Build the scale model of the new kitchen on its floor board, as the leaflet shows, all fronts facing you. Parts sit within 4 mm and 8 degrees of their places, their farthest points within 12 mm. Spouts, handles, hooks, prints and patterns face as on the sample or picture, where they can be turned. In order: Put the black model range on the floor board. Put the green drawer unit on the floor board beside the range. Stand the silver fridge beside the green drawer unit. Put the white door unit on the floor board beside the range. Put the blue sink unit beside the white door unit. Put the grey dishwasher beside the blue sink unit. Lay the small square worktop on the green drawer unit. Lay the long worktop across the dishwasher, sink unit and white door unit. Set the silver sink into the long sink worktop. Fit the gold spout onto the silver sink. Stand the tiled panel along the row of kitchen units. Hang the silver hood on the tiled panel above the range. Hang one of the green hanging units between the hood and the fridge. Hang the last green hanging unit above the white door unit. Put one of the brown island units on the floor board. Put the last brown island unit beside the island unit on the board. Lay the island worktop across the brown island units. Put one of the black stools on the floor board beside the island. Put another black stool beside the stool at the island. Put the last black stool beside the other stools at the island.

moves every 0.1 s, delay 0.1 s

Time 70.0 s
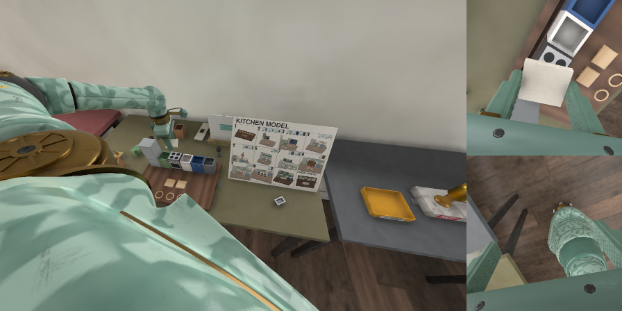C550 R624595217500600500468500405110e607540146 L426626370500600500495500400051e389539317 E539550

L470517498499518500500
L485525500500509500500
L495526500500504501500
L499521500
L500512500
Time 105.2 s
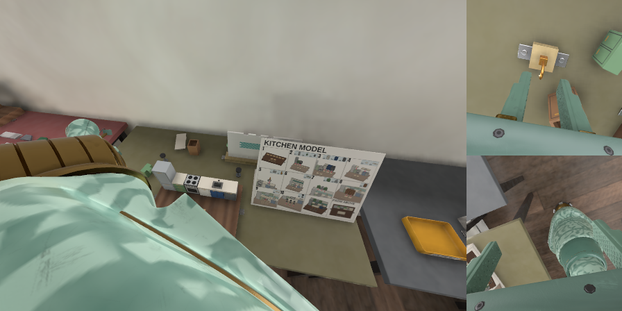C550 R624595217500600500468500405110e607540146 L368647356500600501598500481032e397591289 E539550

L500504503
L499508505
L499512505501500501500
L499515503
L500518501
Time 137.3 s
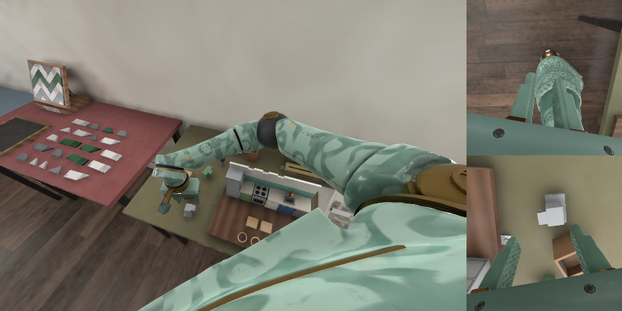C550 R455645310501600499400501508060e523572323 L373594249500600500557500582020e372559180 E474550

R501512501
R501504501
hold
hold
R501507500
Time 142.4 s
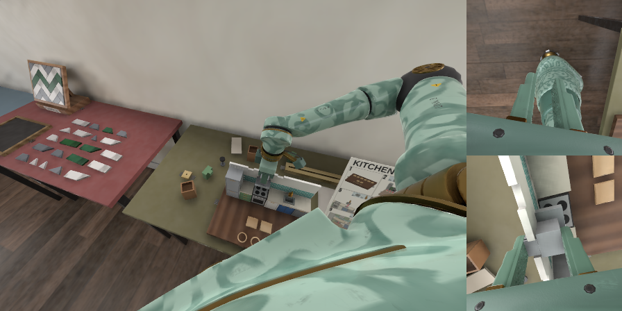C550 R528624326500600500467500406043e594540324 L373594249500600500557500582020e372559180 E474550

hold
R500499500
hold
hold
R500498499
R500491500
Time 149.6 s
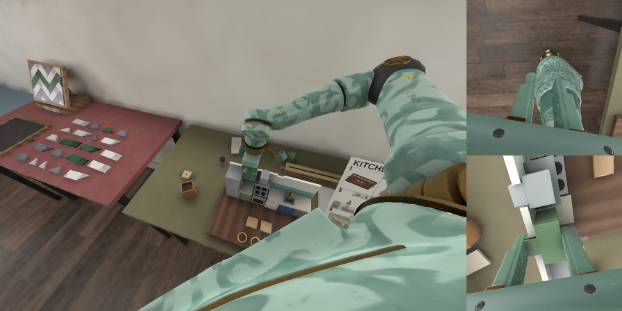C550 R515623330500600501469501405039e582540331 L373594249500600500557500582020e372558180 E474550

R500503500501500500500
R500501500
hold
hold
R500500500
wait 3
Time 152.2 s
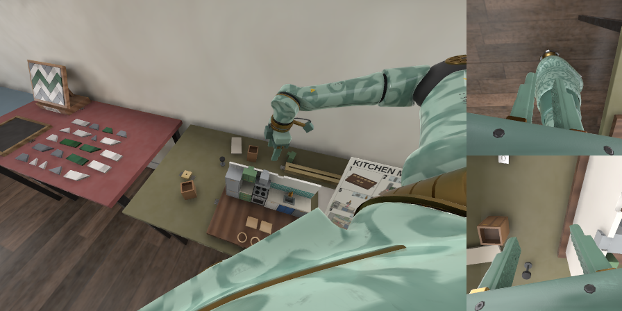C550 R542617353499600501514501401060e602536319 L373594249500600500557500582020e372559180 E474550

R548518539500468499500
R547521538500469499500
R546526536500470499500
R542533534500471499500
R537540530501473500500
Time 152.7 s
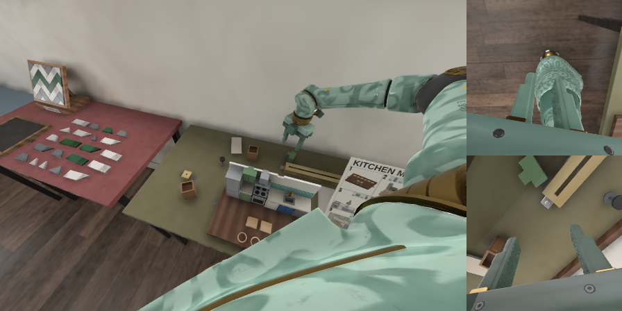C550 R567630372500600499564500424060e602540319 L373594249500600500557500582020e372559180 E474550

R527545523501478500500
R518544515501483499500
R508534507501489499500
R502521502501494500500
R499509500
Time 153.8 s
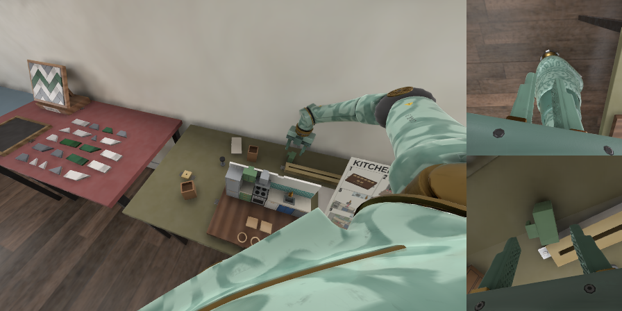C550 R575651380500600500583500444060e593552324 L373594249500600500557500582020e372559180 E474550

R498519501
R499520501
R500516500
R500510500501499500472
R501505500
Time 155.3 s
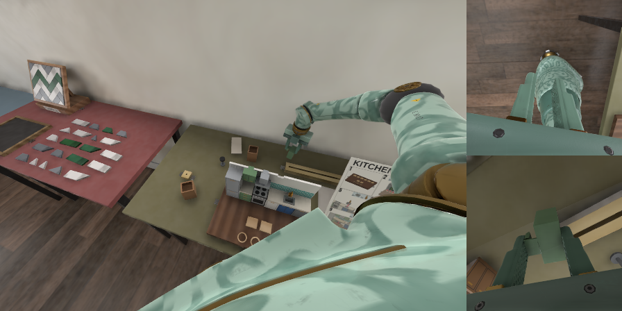C550 R567642376500600501577500437039e596545323 L373594249500600500557500582020e372558180 E474550

R449460470499521501500
R449462470499523501500e498483502
R448462469499524500500e491484506
R447463469499523500500e486485509
R446463469500522500500e481486511
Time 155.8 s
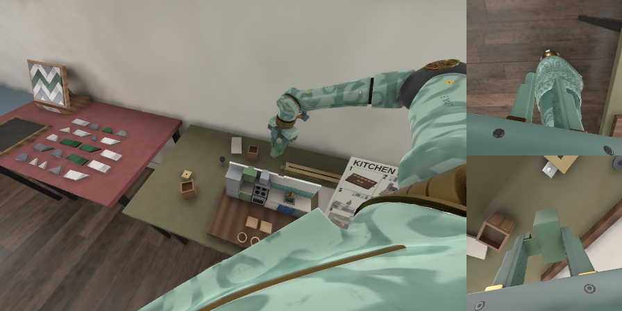C550 R537620359500600500543500410039e594536324 L373594249500600500557500582020e372559180 E474550

R449465470500520500500e479486512
R453469472499516501500
R464478478499511501500
R476486486499506500500
R489494493
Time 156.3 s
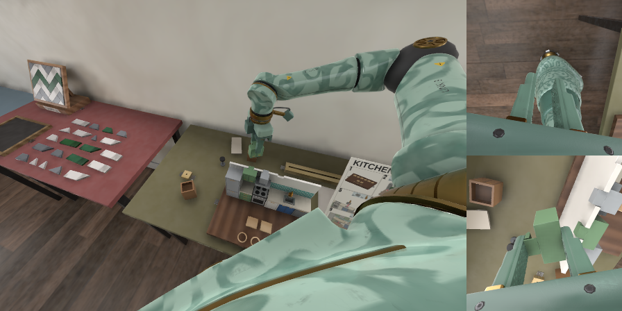C550 R518607347500600500520500402039e584531329 L373594249500600500557500582020e372558180 E474550

hold
hold
hold
B500502497
B501506486
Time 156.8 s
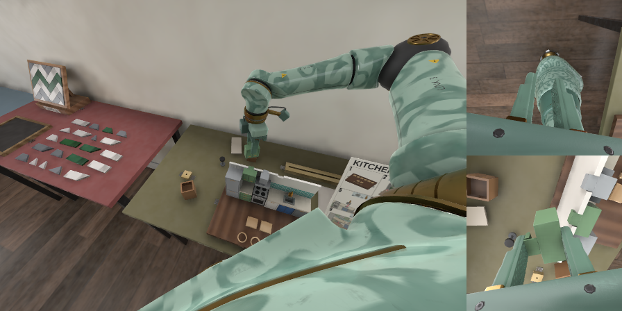C550 R516606346500600499519499402039e583530329 L373594249500600500557500582020e371559180 E474550

B502512471
B503519457
B504524446
B505528436
B506531428
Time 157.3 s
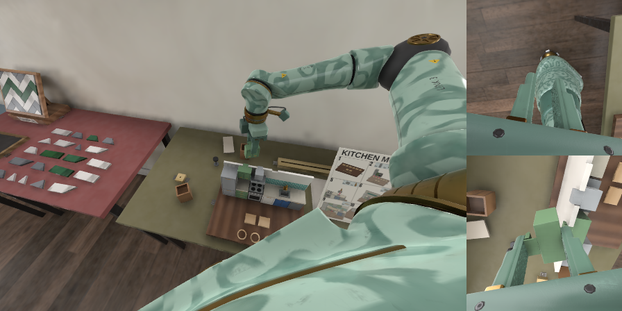C550 R516606346500600499519499402039e584530327 L373594249500600500557500582020e369559183 E474550

B506532426
B506531427
B506529432
B505527438
B504523448
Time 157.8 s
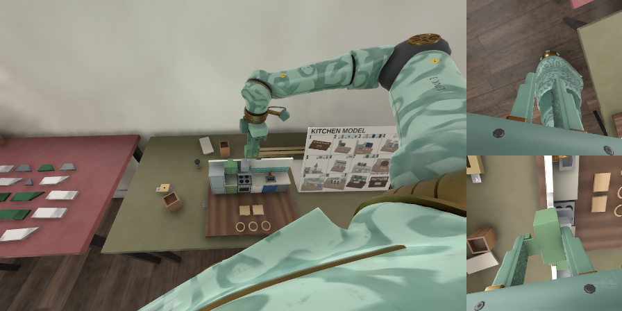C550 R516606346500600499519499402039e584530328 L373594249500600500557500582020e370558182 E474550

B503517461
B502510476
B500504490
hold
hold
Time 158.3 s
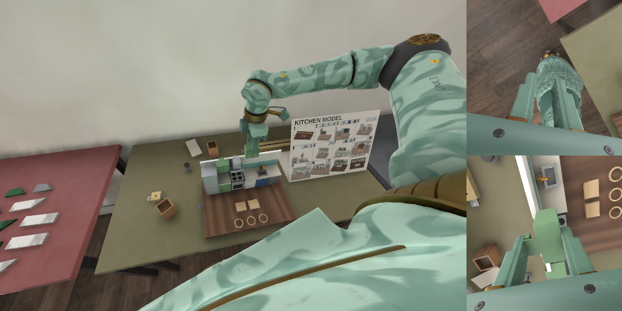C550 R516606346500600499519499402039e583530330 L373594249500600499557500582020e372558180 E474550

hold
hold
hold
hold
R501501499
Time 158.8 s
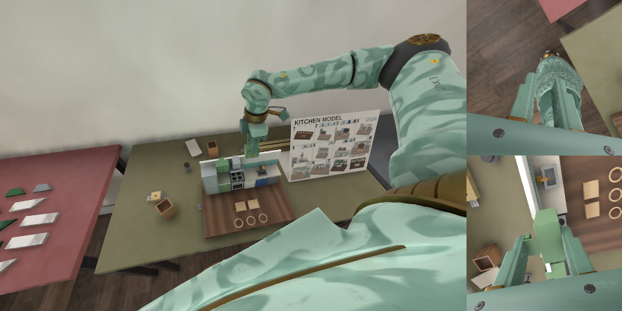C550 R516606346500600499519499402039e583530330 L373594249500600500557500582020e372559180 E474550

R500509498
R500518497
R500522498
R501521499
R501513500
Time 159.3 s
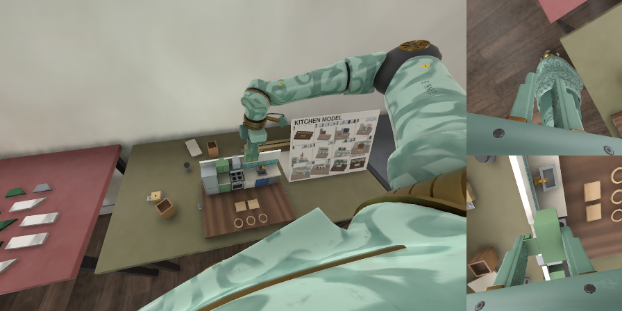C550 R516613345501600499519499402039e582535331 L373594249500600500557500582020e372559180 E474550

hold
R500500499
hold
R500500500
R498501502501501500500
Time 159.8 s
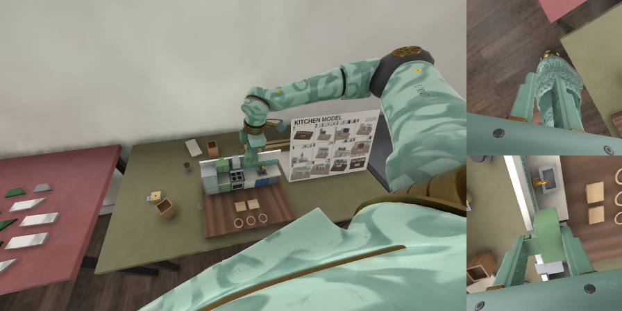C550 R516616345500600499519499402039e582535331 L373594249500600500557500582020e372559180 E474550

R497503504502501501500
R498506503
R500507501
R500508500
R500509500
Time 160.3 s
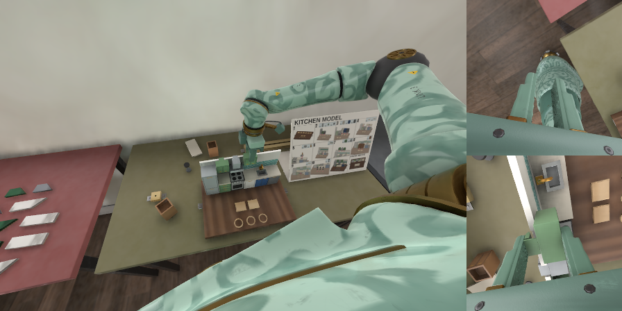C550 R515619346499600501518501402039e581537331 L373594249500600500557500582020e372559180 E474550

R500509499
R500508499
R500507499
R500507499
hold
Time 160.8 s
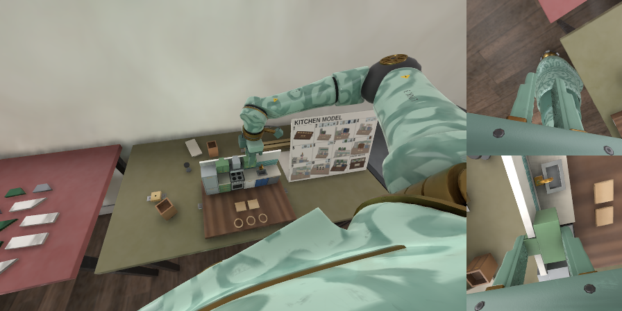C550 R515624346499600501518501402039e580539332 L373594249500600500557500582020e372559180 E474550

hold
R501500500500500500510 L505503505500502500500
R501500500500500500509 L511508511500505500500
L520515521500512500500e497515522
R500498500 L529521531500519500500e499530535
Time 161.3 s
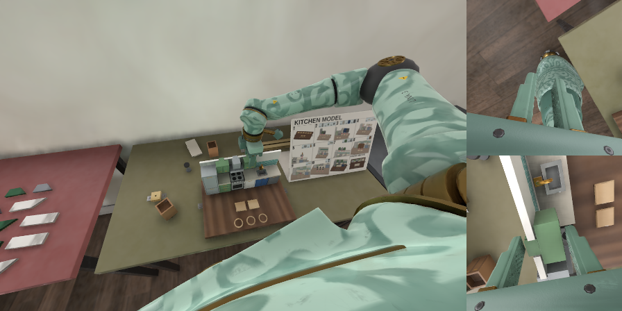C550 R515624346500600501518501402048e580540332 L377598254500600499564501577020e371561185 E474550

R500490501 L535525538501526500500
R502480500 L539528542501532499540e507536548
R513471498 L539529541500536499540e510531548
R526464496 L540529541500538500539e513528548
R543463495 L540529541501540500500e517526546
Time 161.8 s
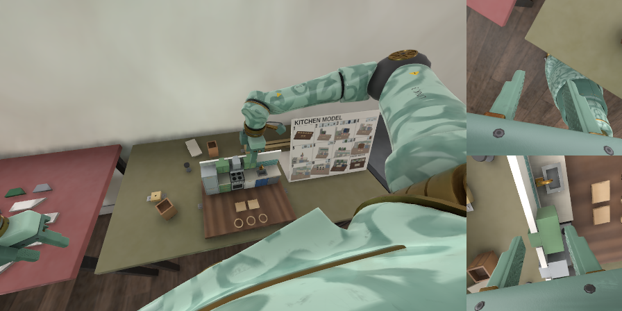C550 R519615346499600501518502402048e588534328 L395611273500600499593500536070e375578209 E474550

R557465494 L541530541501541499500e521524544
R564469493499500499500 L540531541501541499500e528526543
R566473492 L540531541500540499500e537531541
R562478492498500499500 L539532540500538499500
R554484493 L538533538501535499500
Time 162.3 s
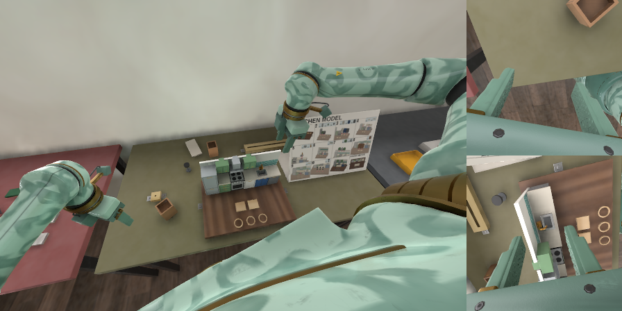C550 R548598343499600501518501402048e614535305 L416627295500600499593500464070e391592232 E474550

R538491495 L535534536501530500500
R522497496 L531532531501523500500
R510500498 L521526520500515499500e531512514
L511519511500509499500
R500499500 L504511503
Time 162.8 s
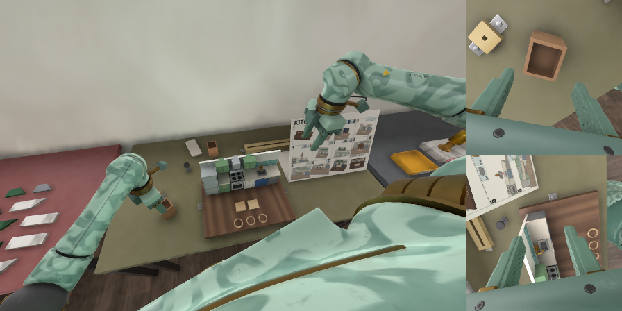C550 R563595340500600500518500402048e620540296 L431641310500600499570499428070e410600243 E474550

hold
hold
hold
hold
hold
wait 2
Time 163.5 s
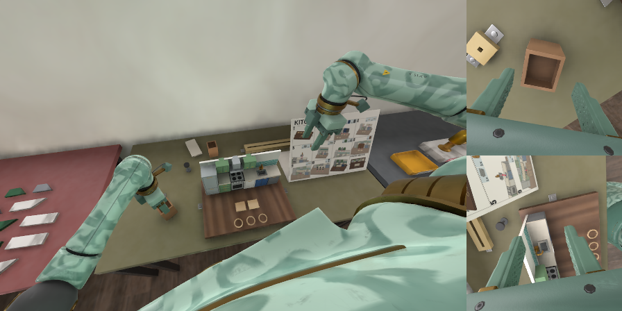C550 R563594341500600500518500402048e620540296 L432643311500600500569500427070e411601243 E474550

L500500499
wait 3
L499508501501500500500
L499516502502499500500
L500521502
L500522501
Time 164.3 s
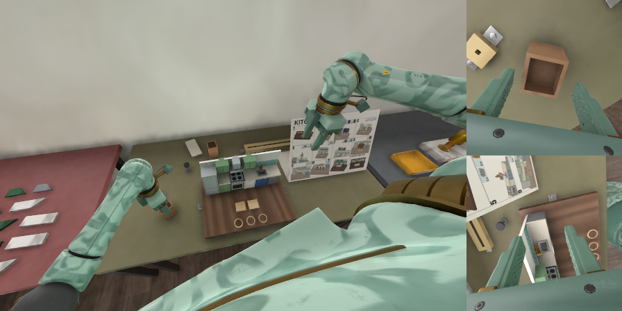C550 R563594341500600500518500402048e620540296 L431649312500600501569501428070e412602241 E474550

L500518500
L500512500500500499474
L500506499
hold
L500500500
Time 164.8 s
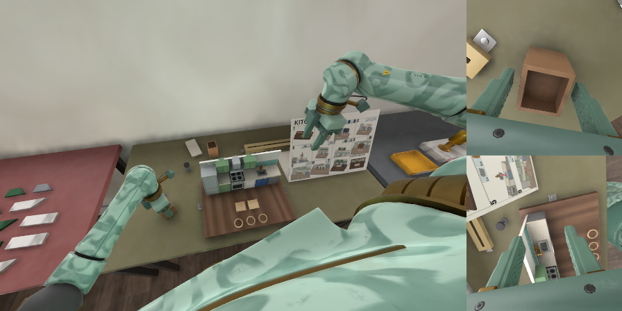C550 R563594341500600500518500402048e620540296 L431655312501600501569500428059e413603241 E474550

hold
hold
L501498500
L501491500501502500500
L500481499501507500500
L499470495500520500500
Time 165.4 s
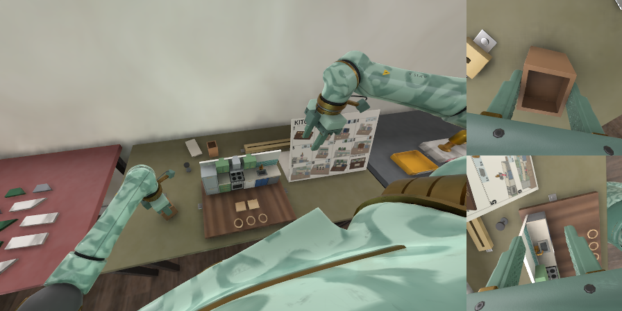C550 R563595341500600500518500402048e620540296 L432651312501600502566501425050e411602241 E474550

L499463491499534500500
L500463489499542500500
L500466487499546500500e484490501
L499469487499547500500
L499471487499548500500e476482502
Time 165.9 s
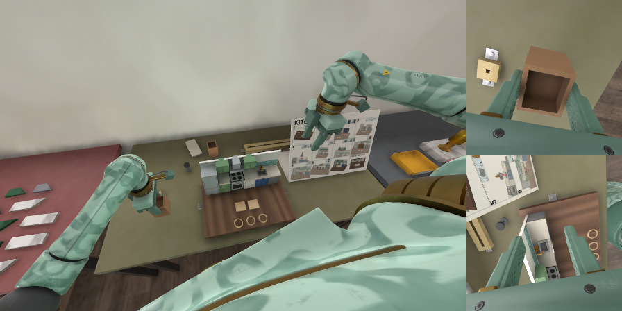C550 R563594341500600500518500402048e620540296 L432635306501600501506501400050e403597241 E474550

L499472487499547500500e473477502
L499472486499547499500e473475502
L500473485499547499500e474473501
L500473484500548500500e477475500
L500472483500547500500e479475500
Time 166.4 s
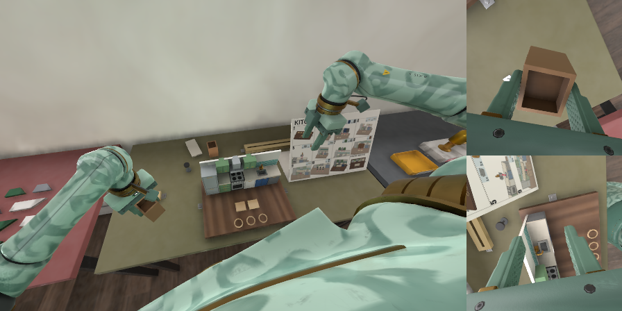C550 R563595341500600500518500402048e620540296 L431619298500600500422500437050e389584242 E474550

L500470482499546500500e480475500
L499469482499543499500e480471500
L499472483499537499500
L500481487499526500500
L500490492500516500500
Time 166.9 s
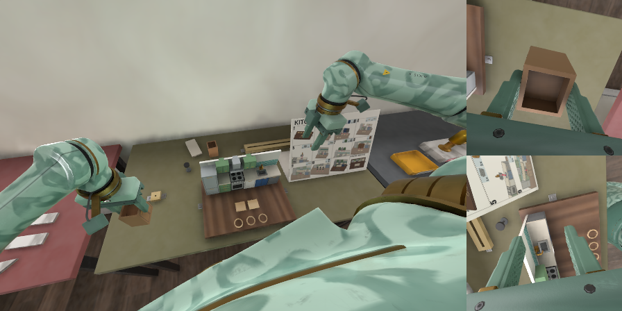C550 R563594341500600500518500402048e620540296 L431606290500600500400500498050e381573241 E474550

L500496496e496495498
L500499498500502500500e497496499
hold
hold
L500499500
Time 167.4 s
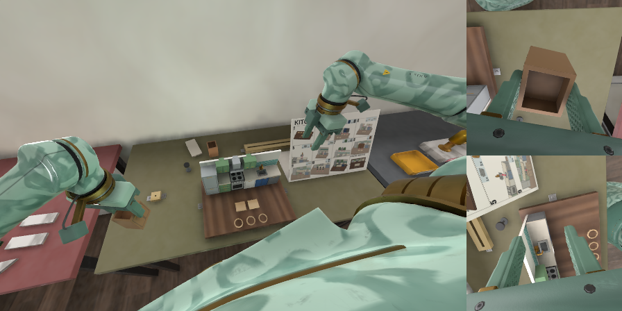C550 R563594341500600500518500402048e620540296 L431605288500600500400500508050e380571241 E474550

B500501496
B500501489
B500502480
B500504472
B501505465
B501506458
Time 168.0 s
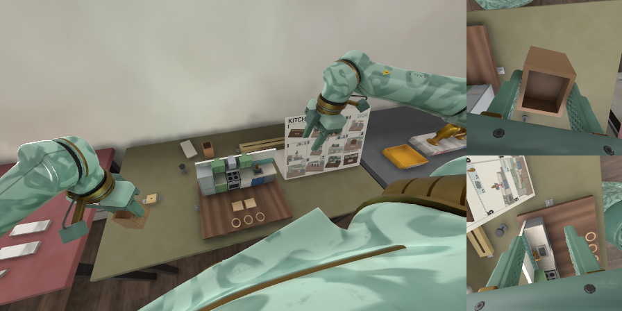C550 R562594341500600500518500402048e621540295 L431605288500600500400500508050e380571243 E474550

B501507451
B501508444
B501509438
B501509433
B501510427
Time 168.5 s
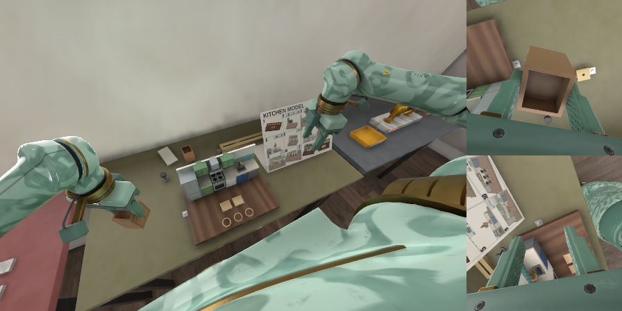C550 R563594341500600500518500402048e620540296 L431605288500600500400500508050e380571241 E474550

B502510424
B502511421
B502511419
B501512415
B501512415
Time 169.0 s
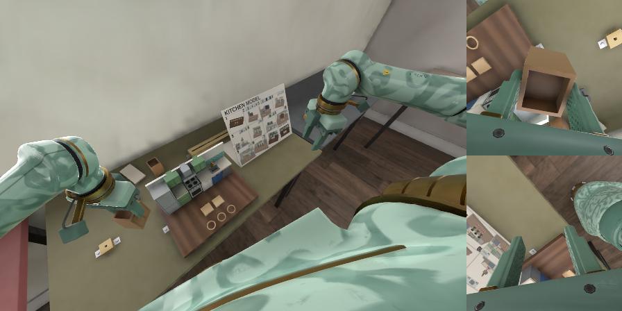C550 R563594341500600500518500402048e622540292 L431605288500600500400500508050e380571245 E474550

B502512415
B502511416
B502511416
B501511419
B501511422
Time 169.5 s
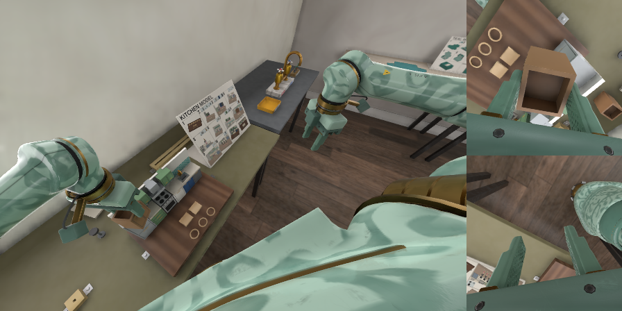C550 R563594341500600500518500402048e620540296 L431605288500600500400500508050e380571241 E474550

B501510426
B502510431
R500500500 B502509435
B501508442
B501507447
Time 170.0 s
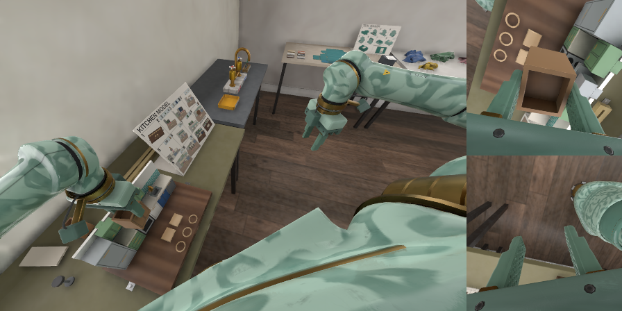C550 R563594341500600500518500402048e621540296 L431605288500600500400500508050e380571241 E474550

B501506454
B500505461
B500504469
B500504477
B500503484
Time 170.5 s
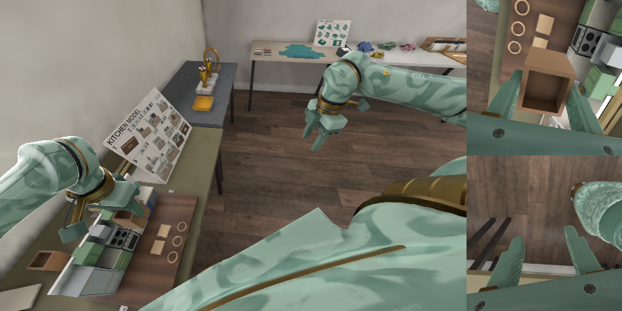C550 R563594341500600500518500402048e621540295 L431605288500600500400500508050e380571242 E474550

hold
hold
hold
hold
hold
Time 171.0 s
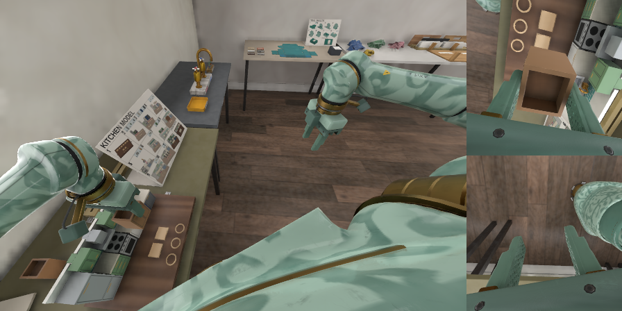C550 R563594341500600500518500402048e620540296 L431605288500600500400500508050e380571241 E474550

L500506500
L500515501
L500529502
L500541501
L501552500500501500500e523545479
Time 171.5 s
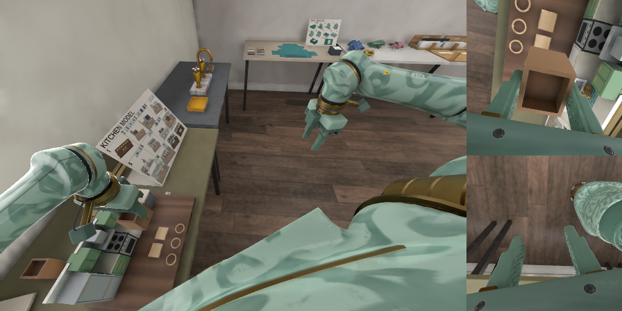C550 R563594341500600500518500402048e620540296 L431616289500600500400500508050e384581237 E474550

L500556499e528546476
L501555498e529541475
L500548499501501501500
L500535499
L500522499
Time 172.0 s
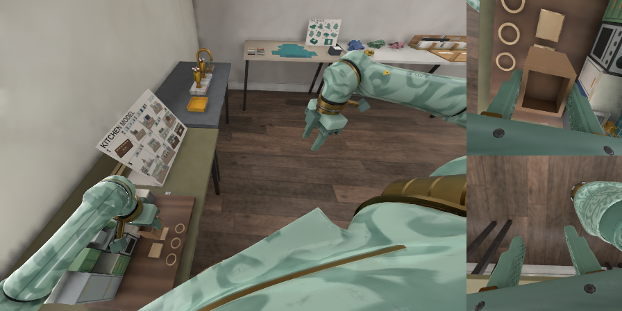C550 R563594341500600500518500402048e620540296 L431642289500600500400500509050e396599227 E474550

L500510500
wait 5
L500499500
hold
hold
L501500500
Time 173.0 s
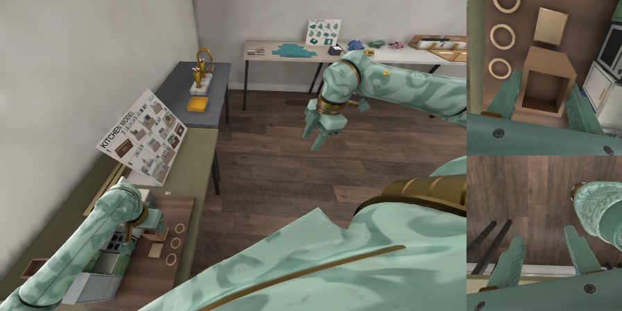C550 R563594341500600500518500402048e620540296 L431645289500600500400500509050e397600226 E474550

L502501500
L503502500
L502503500501499500500
L501503500
L500503500
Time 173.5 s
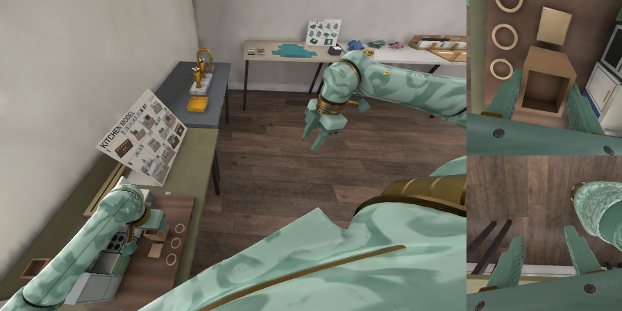C550 R563594341500600500518500402048e620540296 L432646290500600501400499508050e398601225 E474550

L500503500
L500505500
L500506500
L500506499
hold
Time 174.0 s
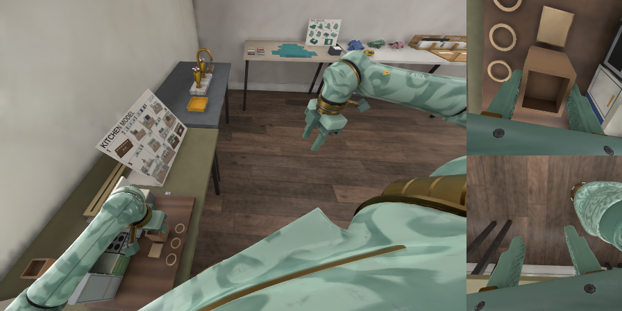C550 R563594341500600500518500402048e620540296 L432649290500600501400499508050e399601225 E474550

hold
hold
L500500500500500500510
L500500500500501500508
hold
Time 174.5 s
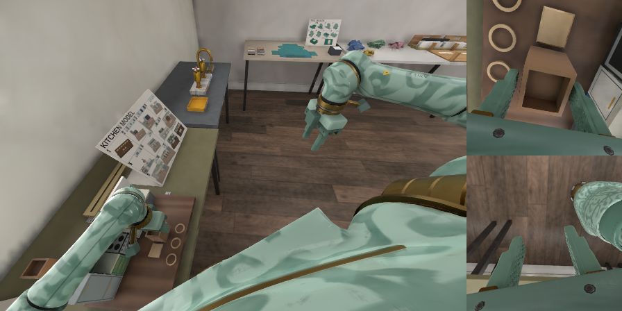C550 R563594341500600500518500402048e620540296 L432649290500600502400500509058e399602224 E474550

hold
hold
hold
L500495500
L501487500500499500500
L499474499500497500500e492493505
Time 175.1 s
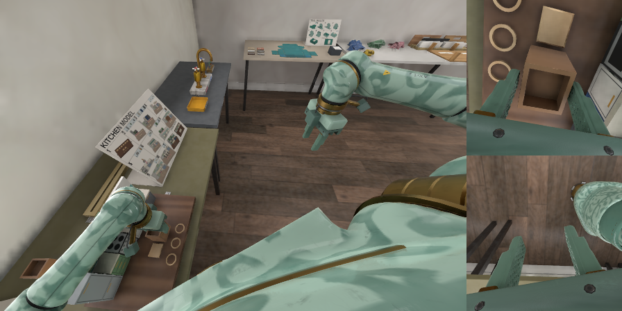C550 R563594341500600500518500402048e620540296 L432647290500600501400500509058e398601225 E474550

L496459497500492500500
L491449491500487500500
L484445483499484500500
L475449474499481500500
L467456466499478499500
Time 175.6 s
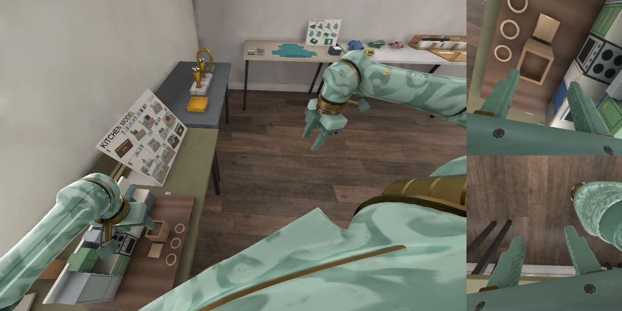C550 R563594341500600500518500402048e620540296 L425622283499600502401499485058e383585226 E474550

L462466461499476499512e467462459
L456474460499474500500
L451483462499473500500
L447489465499473500500
L442494471499473500500
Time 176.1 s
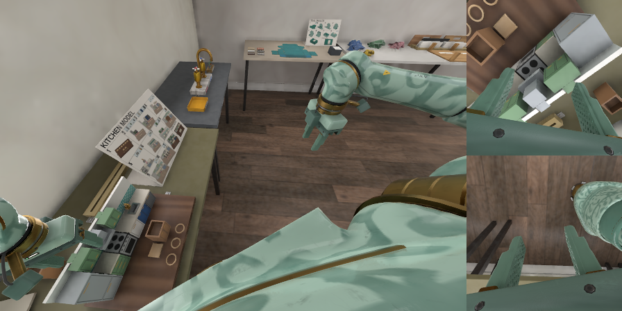C550 R563594341500600500518500402048e620540296 L401610264500600501418500442070e369565199 E474550

L438499478499472500500
L438504487500472500500
L436508494500473501500
L437514500500474501500
L440521505500475501500
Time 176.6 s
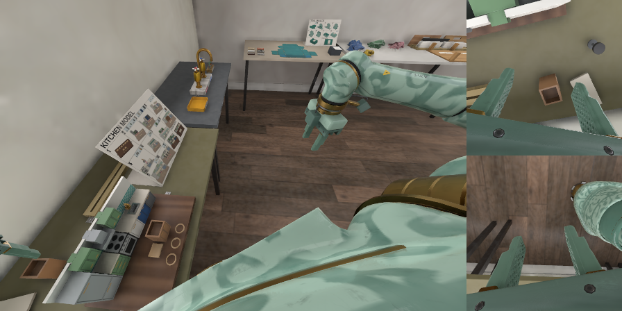C550 R563594341500600500518500402048e620540296 L365614259500600500461500408070e368552186 E474550

L446531507500476501500
L453540509500478501500
L464547508499481501500e507538522
L476552505499484501500
L487547503500488501500
